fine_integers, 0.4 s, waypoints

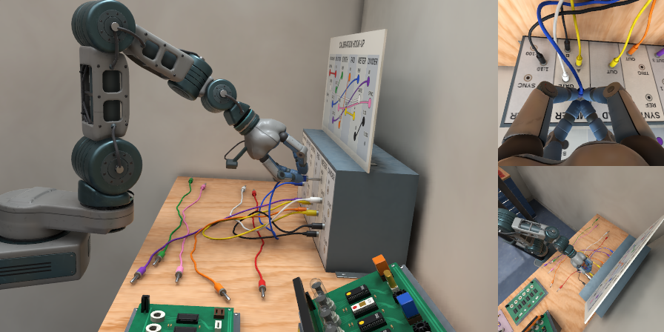R 642 -109 182, 74 -23 -64, 64 54 55, 8, tips 0 -18 156, 17 0 156, 0 8 152, -10 0 152. Base. Camera 87 -1054 447, 40 89 -23, 92 -39 6
64214,-10927,18173,11713,19469,2588,783,0,-1840,15580,1707,0,15620,0,842,15160,-988,0,15164,0,0,0

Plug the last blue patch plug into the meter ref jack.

65161,-11348,18152,11708,19474,2596,0,0,-211,14735,-833,0,14073,0,-599,14215,446,0,14233,-1,0,1
